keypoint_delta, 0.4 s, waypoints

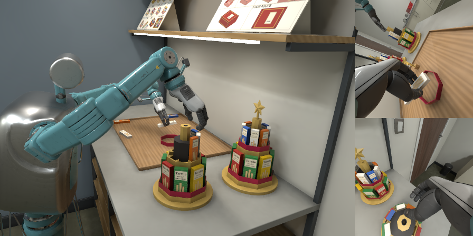R 68 276 792, 15 88 45, 64 26 -72, 33, tips 15 23 124, 21 71 125, 4 70 125. L -54 465 1290, 33 94 1, -32 10 94, 23, tips 15 -28 124, 21 -66 126, 4 -66 125. Base. Camera 568, 1 32 95, 100 -3 0

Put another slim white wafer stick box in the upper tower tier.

R489493583426488498439508509t500499500i500500500m500500500 L442477422535489469511492493t501492498i500506499m500503499 B500500500
